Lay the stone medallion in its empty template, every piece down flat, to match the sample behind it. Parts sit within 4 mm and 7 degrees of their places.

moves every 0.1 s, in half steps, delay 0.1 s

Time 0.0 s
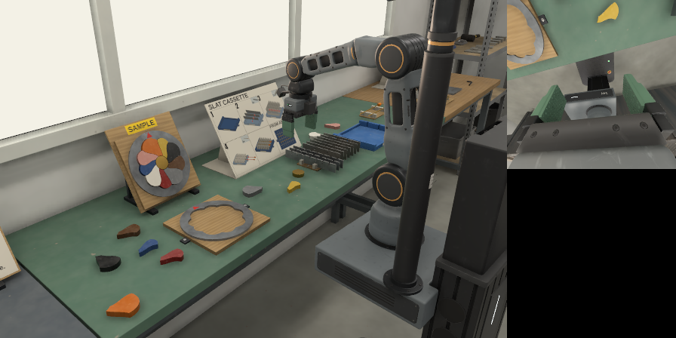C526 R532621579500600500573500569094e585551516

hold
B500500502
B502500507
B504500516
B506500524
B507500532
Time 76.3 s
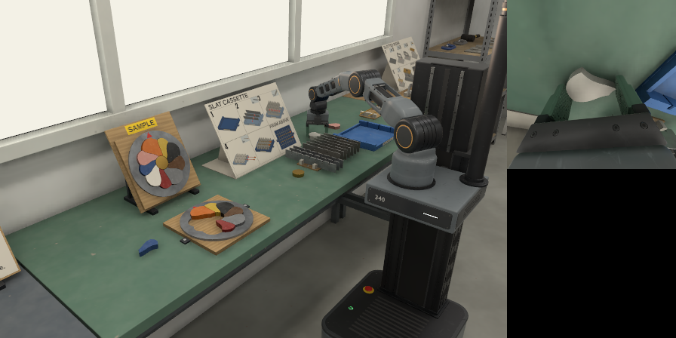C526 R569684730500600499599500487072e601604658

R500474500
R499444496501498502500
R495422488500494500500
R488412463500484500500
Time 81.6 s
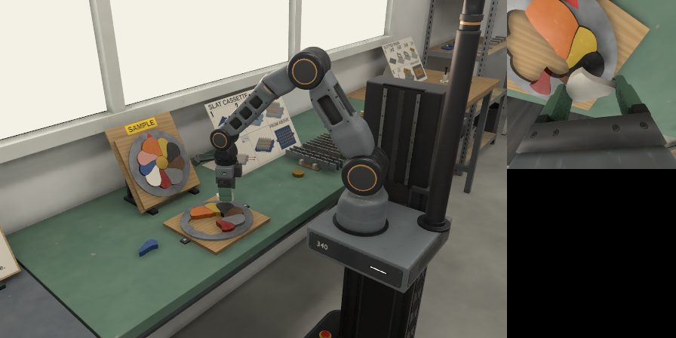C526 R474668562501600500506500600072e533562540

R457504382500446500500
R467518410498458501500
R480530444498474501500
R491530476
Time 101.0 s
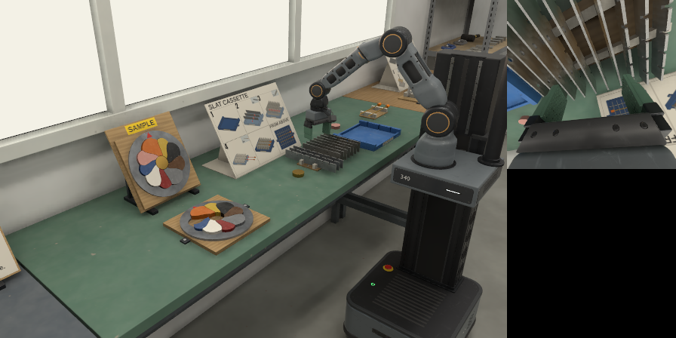C526 R564666687499600500417499445091e623566652

R545500629502538499500
R545500629503538500500
R545500629501538502500
R545500629500538500500
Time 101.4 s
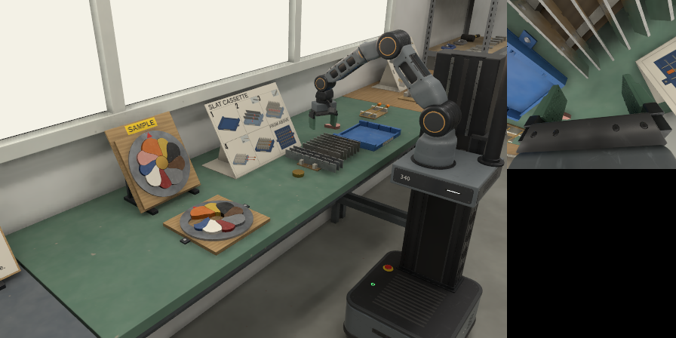C526 R574666714500600500405500470091e625570664

R545500629502538499500
R545500629502538499500
R545502626502538499500
R542510616500536500500
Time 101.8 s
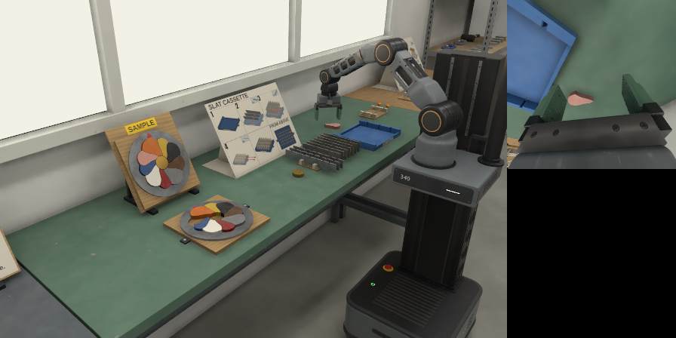C526 R584666744500600500400500500091e628584682

R536522600501530502500
R523538569503520500500
R511550535502510499500
R500544513502504499500
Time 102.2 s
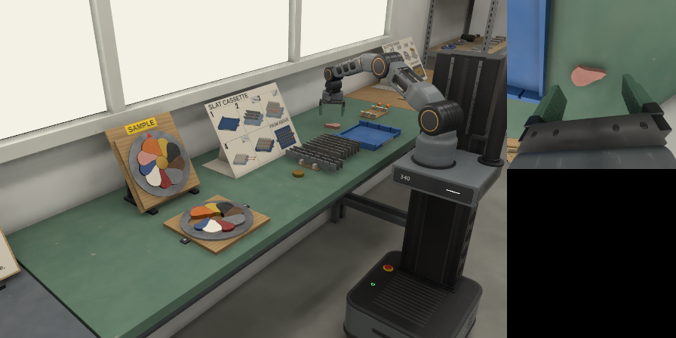C526 R591671762500600500402500519091e629598691

R498528504
R500512500
hold
hold
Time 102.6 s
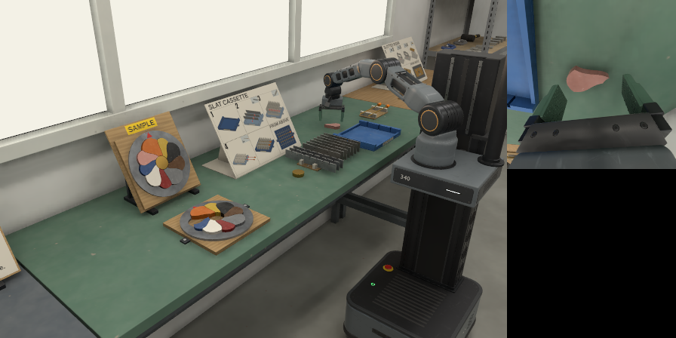C526 R591677763500600500402500520091e629600692

hold
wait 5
R500500503
hold
R501500502
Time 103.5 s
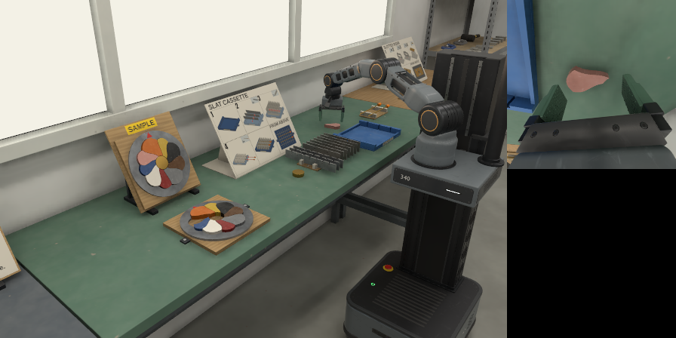C526 R591677763500600501402500520091e629600692

hold
hold
R506508498
R512518495
R512526495
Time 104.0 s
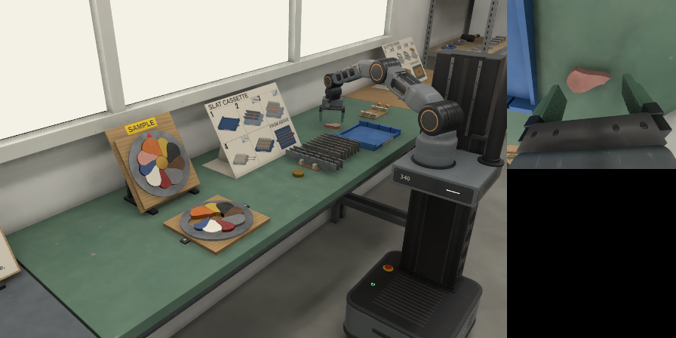C526 R592678763500600501402500520091e629600692

R506526498
R500520500
R500512500500500500465
hold
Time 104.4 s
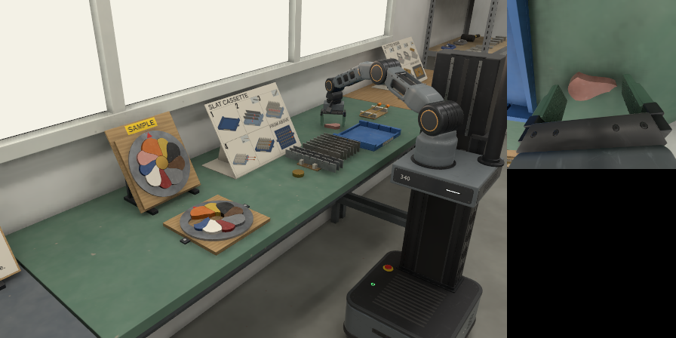C526 R593682763500600501402500520091e629601693

hold
hold
hold
hold
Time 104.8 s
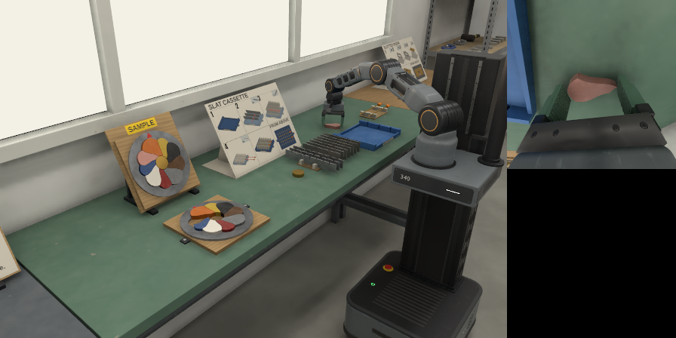C526 R593683763500600501402500520075e629602693

hold
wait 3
R500488500
R499472498
R497444497500502500500
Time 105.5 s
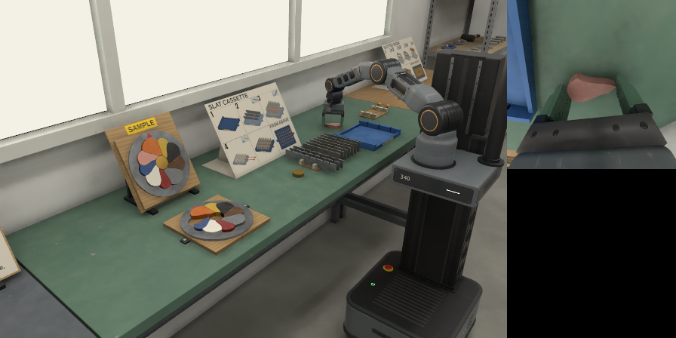C526 R593680763500600501402500520075e630600692

R494422489500504500500
R481414464500516500500
R466420434500528500500
R448446406500542500500
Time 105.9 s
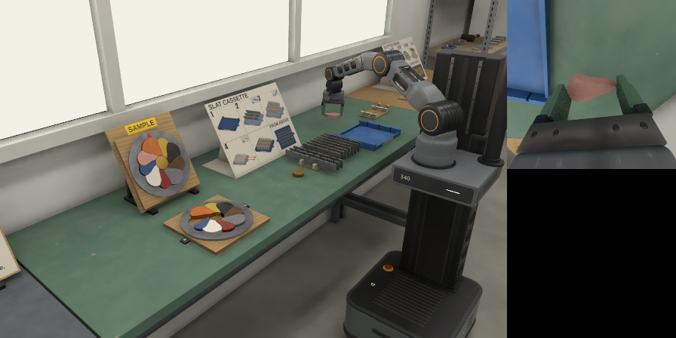C526 R590666758500600501404500528075e630592688

R439474389498550501500
R436494379498552501500
R436498379498554501500
R436498379497554500500
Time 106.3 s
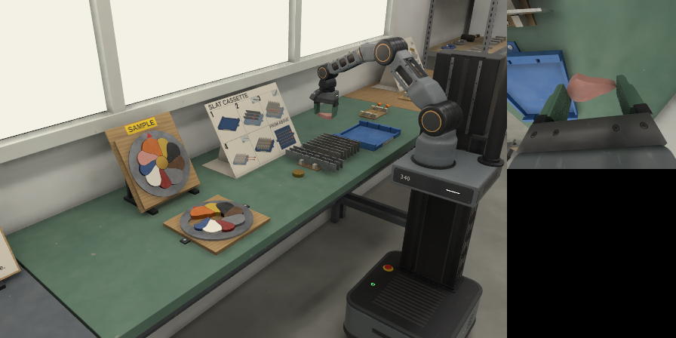C526 R578661735500600501419499559075e627578675

R436500379497554500500
R435500377498554501500
R435500377500554500500
R434500380500554500500
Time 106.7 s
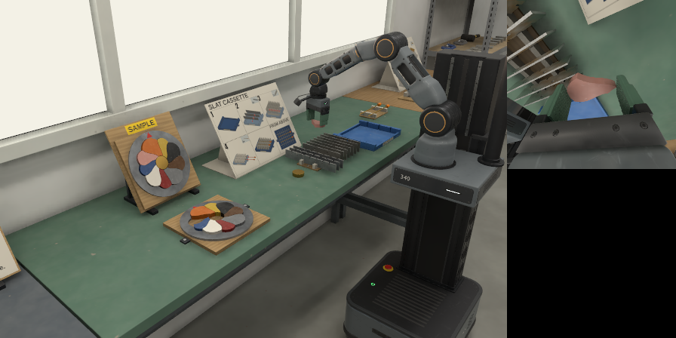C526 R563661706500600501453499588075e622571660

R434500380498554501500
R434500380498554501500
R436500379498554501500
R435500377498554501500
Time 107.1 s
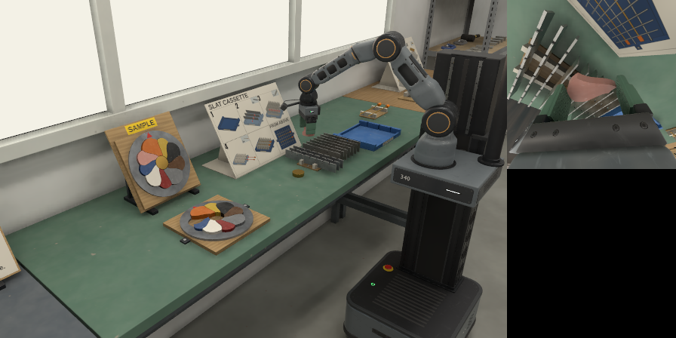C526 R550661681501600501491499600075e616569649

R436500379498554501500
R434500380497554500500
R434500380497554500500
R433500379498554501500
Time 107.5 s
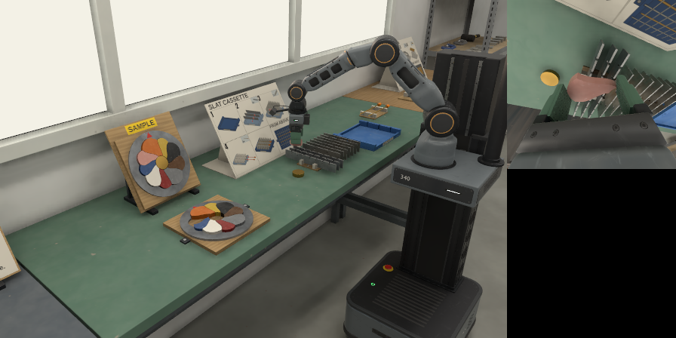C526 R536661656501600500529500596075e610572640

R436500379498554501500
R436500379498554501500
R436504382498552501500
R439516389498550501500
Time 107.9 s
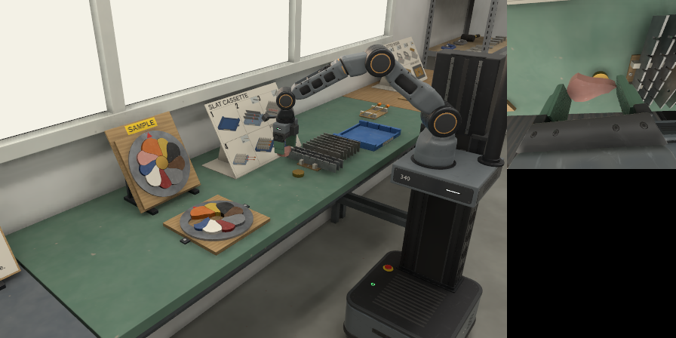C526 R525661634501600500560499580075e604577632

R447528401498544501500
R464530431500530500500
R479524463500518500500
R491512486
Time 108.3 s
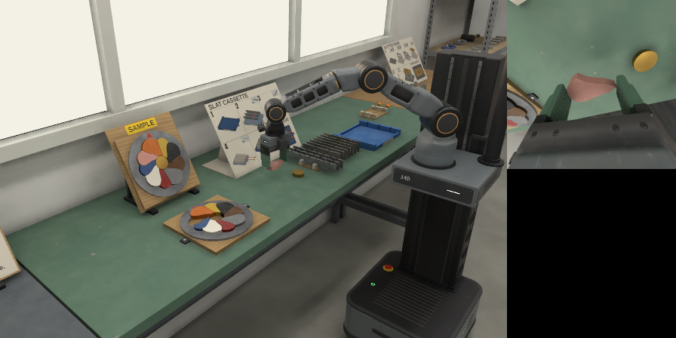C526 R515666615501600500580499560075e595590622

hold
hold
hold
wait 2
B502500500
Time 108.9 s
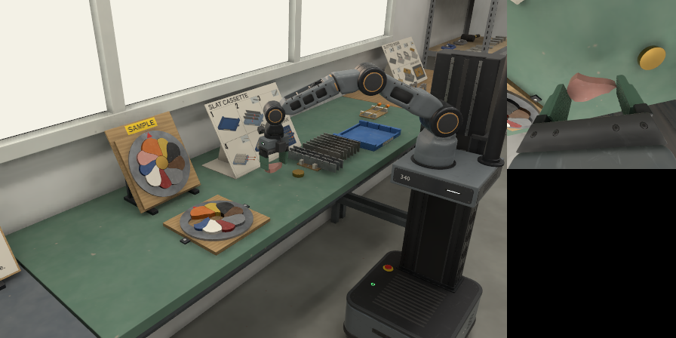C526 R515667615501600500580500560075e595590622

B509500500
B520500500
B531500500
R499502498 B540500500
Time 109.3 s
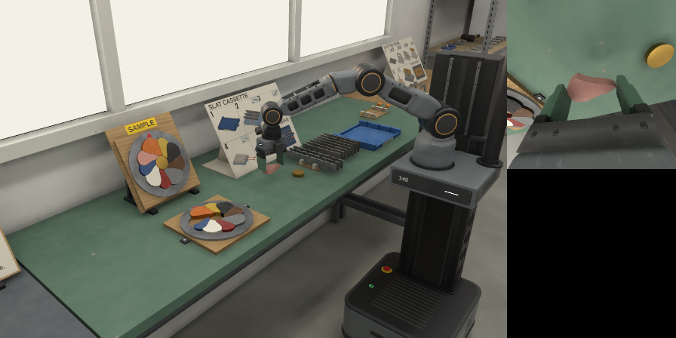C526 R510667610501600500580500560075e590590616

B549500500
B557500500
B563500500
B567500501
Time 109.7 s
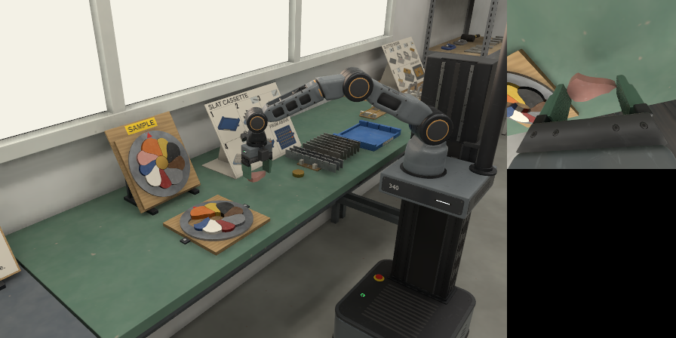C526 R495667593501600500580500560075e575590599

B569500501
B570500501
B569500500
B567500500
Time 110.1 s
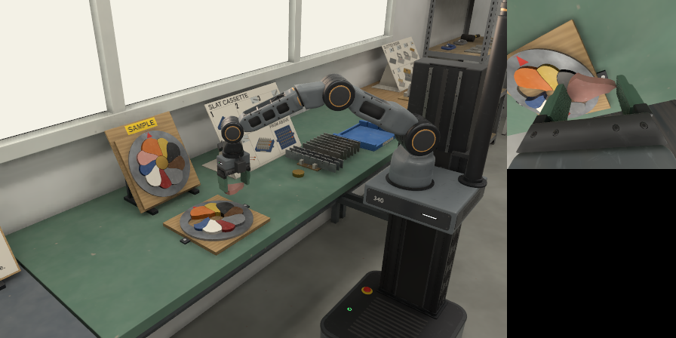C526 R475667571501600500580499560075e555590578

B562500500
B556500500
B548500500
B539500500
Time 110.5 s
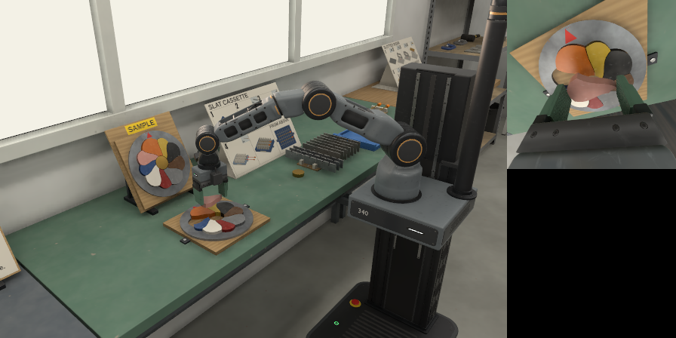C526 R460667553501600500580499560075e539590560

B529500500
B519500500
hold
hold
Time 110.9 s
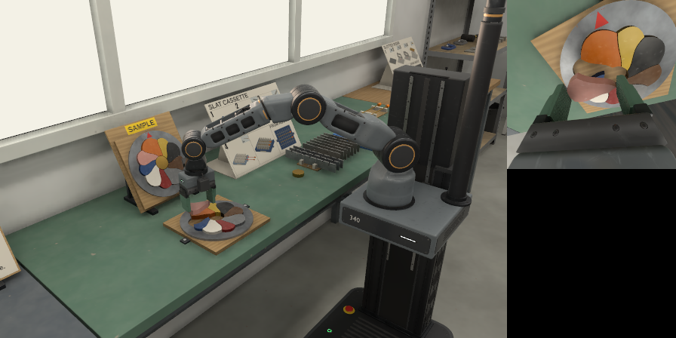C526 R454667546501600500580499560075e534591553

hold
hold
R499500498
hold
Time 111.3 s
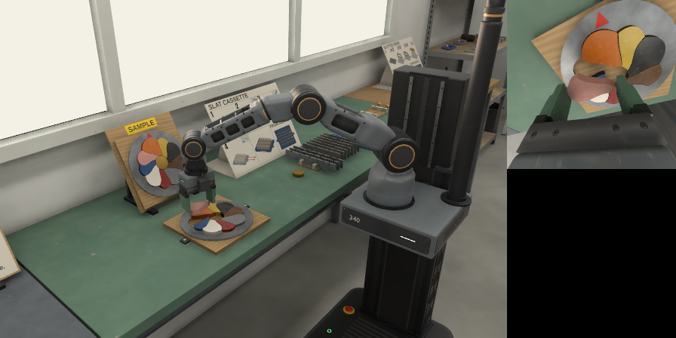C526 R454667546501600500580499560075e534590553

hold
hold
R500500503
R498504504
R496518508
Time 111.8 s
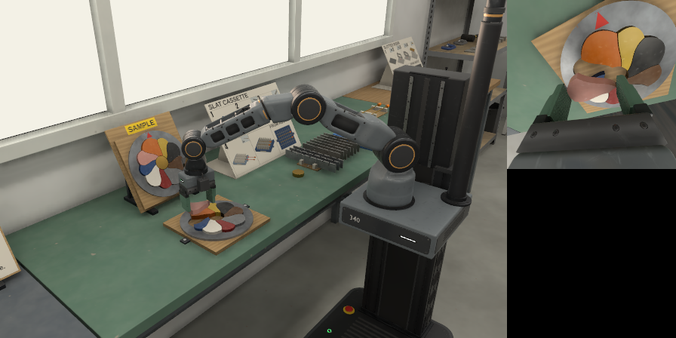C526 R454667547501600500580500560075e534591554

R496532508500502500500
R497532505
R498522501
R500512500
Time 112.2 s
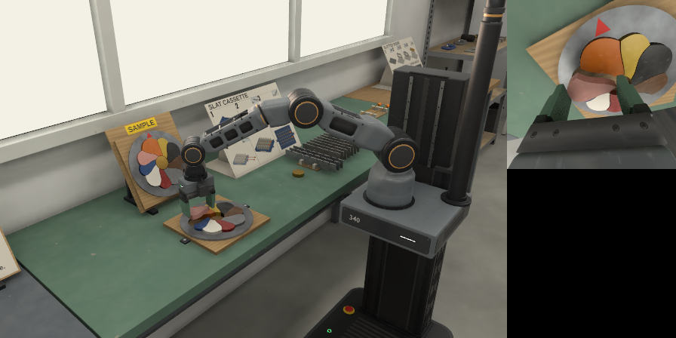C526 R453673548501600500581499559075e532594554

hold
hold
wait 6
R499498498
hold
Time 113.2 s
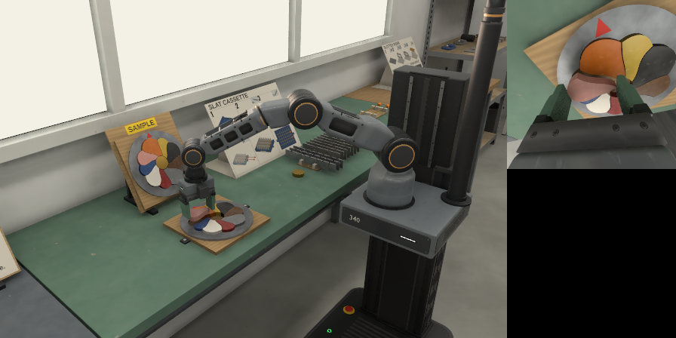C526 R453674548501600500581499559075e532594554

hold
hold
R502502499
R500506497
R502510496500502500500
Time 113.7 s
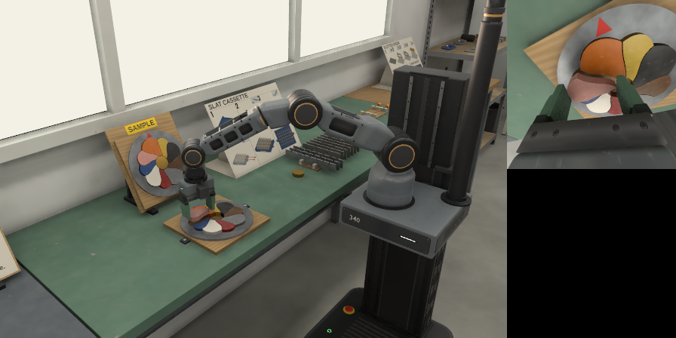C526 R453674547501600500581499559075e532594554

R502508499
R500506500
R500506500
R500506500
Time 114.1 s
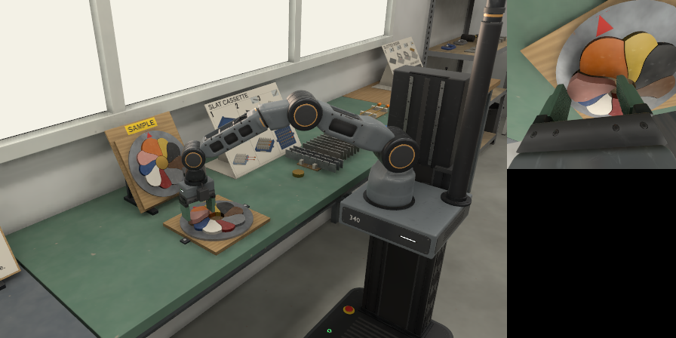C526 R453676547501600500581499558075e531595554

R503506500500498500500
R504506502500496500500
R504506502
R503506500
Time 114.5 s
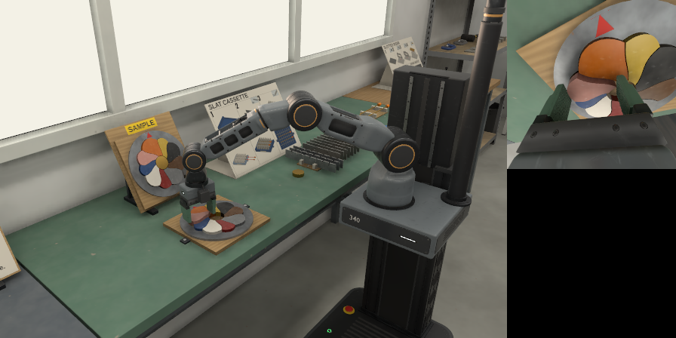C526 R454678547501600500580499560075e531595554

R499506498
R499506498
hold
hold
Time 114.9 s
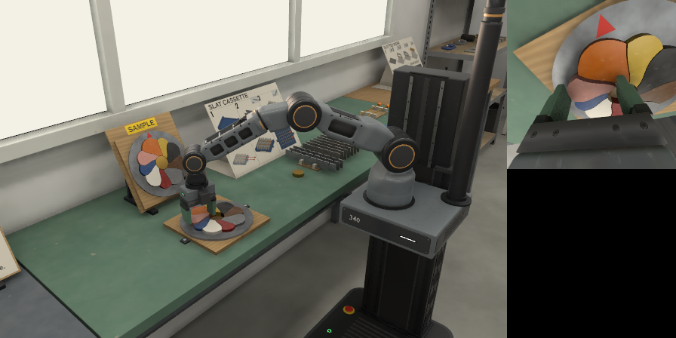C526 R454679547501600500580499560075e531596554

hold
R500500500500500500510
R500500500500500500506
hold
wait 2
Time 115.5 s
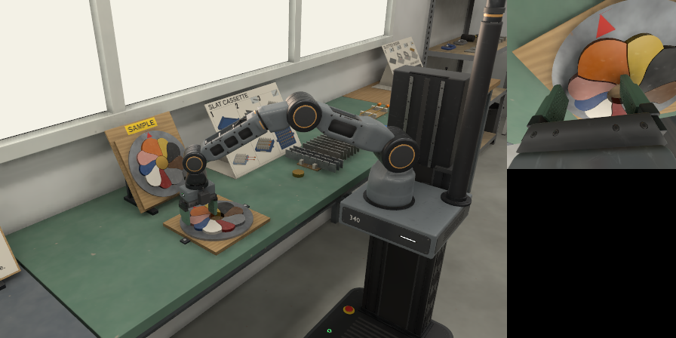C526 R454679547501600500580499560081e531596554

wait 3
R500488500
R503474503500500500480
R514466514500496500500
R530468530500490500500
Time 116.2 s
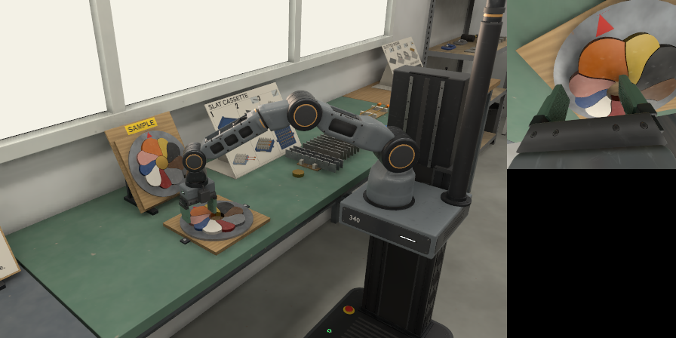C526 R454676548501600500580499560081e533593554

R554478556500482500500
R577490577500476500500
R591498591500472500500
R595500596502470499500
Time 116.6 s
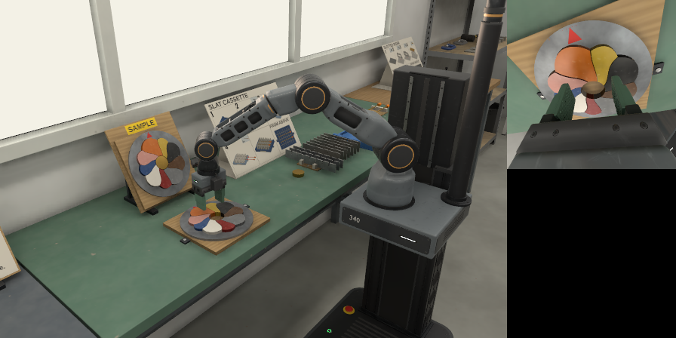C526 R464672558500600500573500569061e539582559

R596500597502470499500
R596500597502470499500
R596500597502470499500
R595500596502470499500
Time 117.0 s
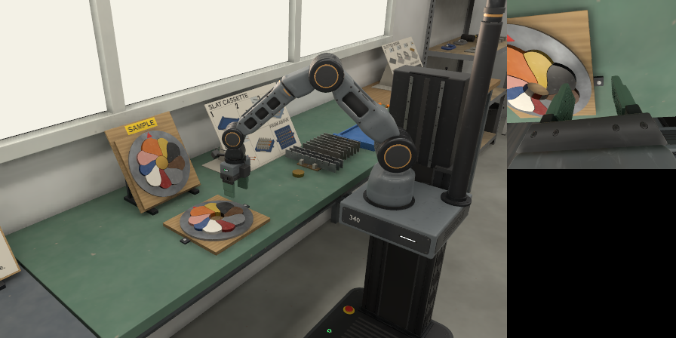C526 R487672581500600500554500584061e553568570

R595500596502468499500
R596500597500468497500
R596500597500470497500
R596500597502470499500
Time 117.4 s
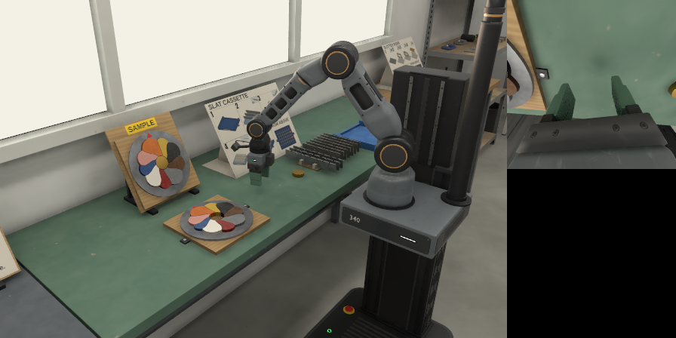C526 R504672598500600500536500593061e561564575

R596500597502470499500
R596500597502470499500
R592500595502470499500
R585502588502472499500
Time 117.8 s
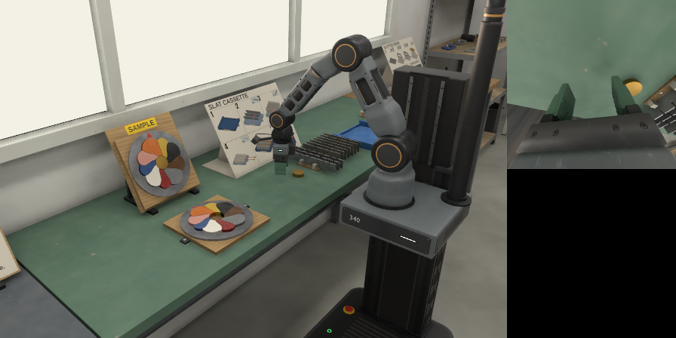C526 R526672620500600500512500599061e573561585

R563514567502480499500
R540526542502488499500
R517528520
R505522506
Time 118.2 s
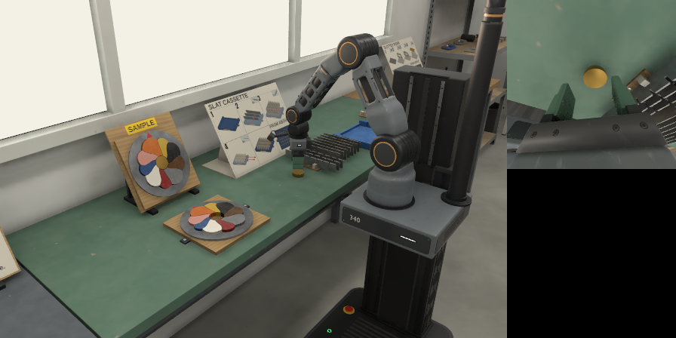C526 R538675632500600500499500600061e575562591

R498514501
hold
hold
R500498500
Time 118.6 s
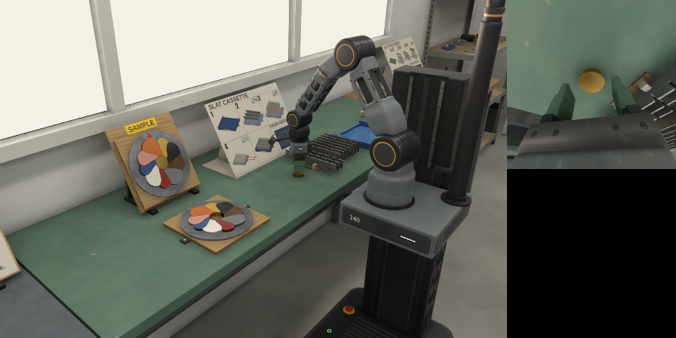C526 R538678633501600501499499600061e574563592

hold
hold
hold
R503508500
R504516499
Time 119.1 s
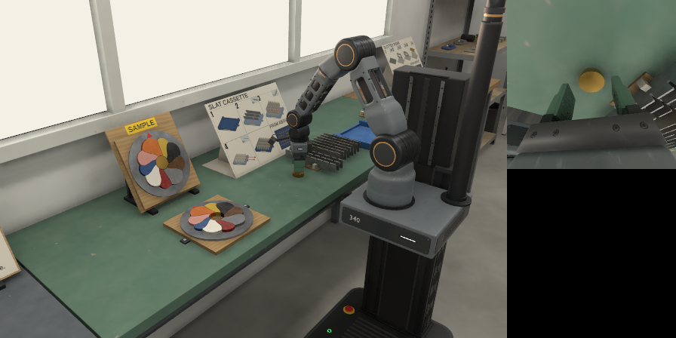C526 R538678633501600501499499600061e574563592

R504522499
R503522500
R500516500
R500510500500500500465
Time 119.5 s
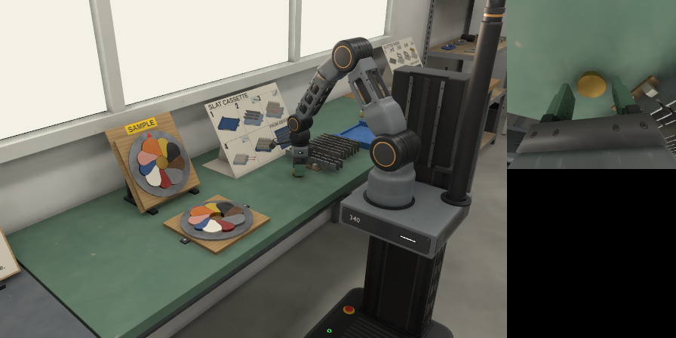C526 R539682633501600501499499600061e572565594

hold
R500502500
hold
hold
